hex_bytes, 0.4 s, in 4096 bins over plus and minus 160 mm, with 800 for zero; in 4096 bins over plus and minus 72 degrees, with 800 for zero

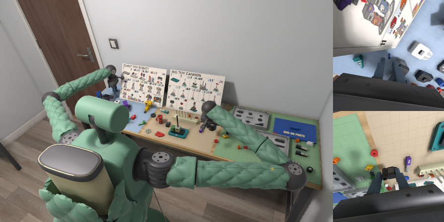R 189 960 1011, 13 95 28, -91 0 40, 37. L -546 995 1579, -7 100 2, -19 1 -98, 21. Camera 1058, -6 62 78, 99 10 0

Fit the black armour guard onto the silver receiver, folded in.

79498F7EF777804651B93801800800800800800CFF
